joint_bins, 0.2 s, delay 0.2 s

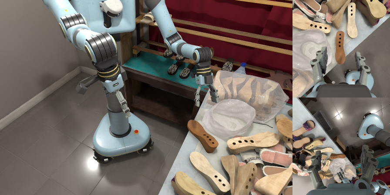R joints 73 -15 32 4 -106 -90, 645 -49 416, -3 13 -99, -96 -26 0, 104. L joints 17 22 93 20 -81 2, 565 376 239, 49 2 -87, 2 -100 0, 78. Torso joints 600. Camera 1144 -100 895, -71 21 -67, 29 96 0

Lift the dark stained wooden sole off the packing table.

127 128 131 127 127 128 255 128 128 128 128 128 128 191 115
